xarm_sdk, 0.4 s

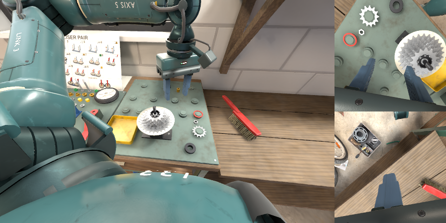R 361 -268 195, 0 0 -100, 0 100 0, 0. L 363 183 175, -1 1 -100, -83 55 1, 54. Base. Head 33 45. Camera 97 44 391, 59 39 -71, 55 -84 0
right.set_servo_cartesian([360.6, -267.7, 194.9, 180.0, 0.1, -179.8])
right.set_gripper_position(0)
left.set_servo_cartesian([363.1, 183.4, 175.3, 179.2, 0.0, -123.5])
left.set_gripper_position(414)
base.move(0.0, 0.0, 0.0)
head.move(33.2, 45.0)

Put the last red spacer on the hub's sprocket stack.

right.set_servo_cartesian([360.6, -267.7, 194.4, 180.0, 0.0, -179.8])
left.set_servo_cartesian([438.3, 143.1, 125.5, 179.5, 0.1, -123.5])
base.move(-0.1, 0.0, 0.0)
head.move(33.1, 45.0)
